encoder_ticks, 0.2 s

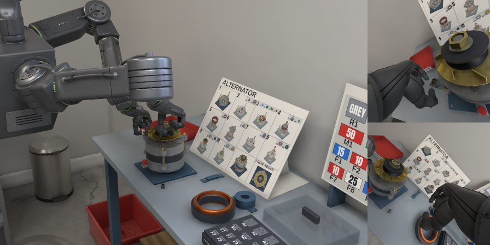R joints 117 58 -127 137 50 -59 82, 435 -171 222, 0 0 -100, 98 18 0, 15, tips 14 20 91, 14 59 92, 5 37 62, -8 33 55, -18 33 50. L joints 106 14 -136 119 54 -73 149, 453 82 114, 2 -5 -100, -86 -51 1, 14, tips 14 -21 91, 14 -58 92, 5 -37 62, -9 -34 56, -18 -33 50. Torso joints 821. Base. Camera -136 -1307 795, 44 81 -39, 88 -48 0
3378,2703,598,3612,2616,1372,2985,15,14,20,91,14,59,92,5,37,62,-8,33,55,-18,33,50,3256,2204,502,3399,2663,1220,3738,14,14,-21,91,14,-58,92,5,-37,62,-9,-34,56,-18,-33,50,821,0,0,2048

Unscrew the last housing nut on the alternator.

3377,2704,597,3609,2617,1375,2981,15,14,20,91,14,59,92,5,37,62,-8,33,55,-18,33,50,3238,2163,533,3325,2702,1223,3699,14,14,-21,91,14,-58,92,5,-37,62,-9,-34,56,-17,-33,50,821,0,0,2048
